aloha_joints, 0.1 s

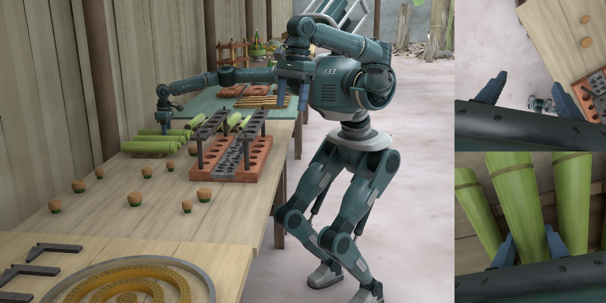R joints 91 52 -108 34 -75 81 25, 528 -579 778, -1 0 -100, 70 72 0, 47. L joints 124 37 -109 47 -73 99 10, 585 378 1074, 18 -1 -98, 3 -100 2, 77. Torso joints 260. Base. Camera 1429 1380 1350, -51 -81 -30, -84 54 -5
[2.159, 0.654, -1.904, 0.820, -1.268, 1.735, 0.168, 0.70, 1.580, 0.905, -1.892, 0.585, -1.304, 1.411, 0.431, 0.43, 0.260, 0.000, 0.000, 0.000]

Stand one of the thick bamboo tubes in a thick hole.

[2.160, 0.657, -1.904, 0.824, -1.268, 1.734, 0.169, 0.70, 1.684, 0.964, -1.908, 0.721, -1.366, 1.433, 0.510, 0.34, 0.261, 0.000, 0.000, 0.000]
